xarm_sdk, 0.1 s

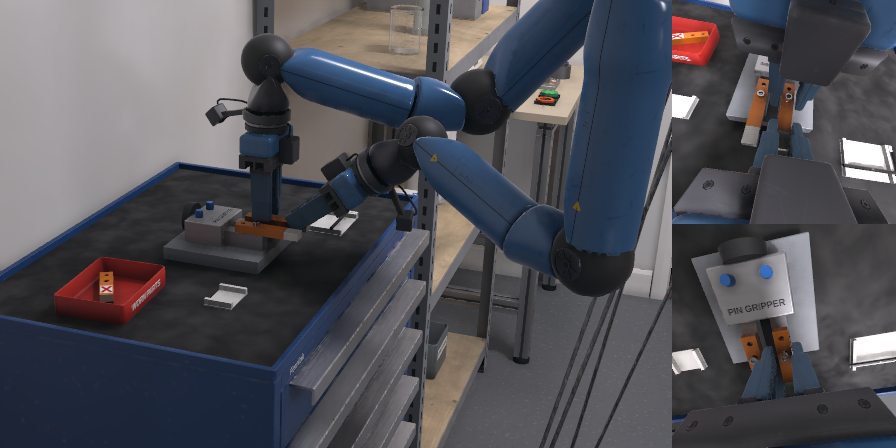R 576 31 70, -1 0 -100, -1 -100 0, 23. L 522 31 63, 79 -1 -62, -1 -100 0, 17. Base. Camera 19 1482 639, 28 -89 -35, -95 -31 4
right.set_servo_cartesian([575.6, 31.3, 69.7, -179.7, 0.3, -0.5])
right.set_gripper_position(204)
left.set_servo_cartesian([522.0, 31.1, 63.3, 179.8, -51.8, -0.2])
left.set_gripper_position(155)
base.move(0.0, 0.0, 0.0)

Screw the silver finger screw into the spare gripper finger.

right.set_servo_cartesian([575.8, 30.6, 70.3, -179.7, 0.3, -0.6])
right.set_gripper_position(0)
left.set_servo_cartesian([522.2, 30.7, 63.3, 179.7, -51.9, -0.3])
left.set_gripper_position(1)
base.move(0.1, 0.0, 0.0)
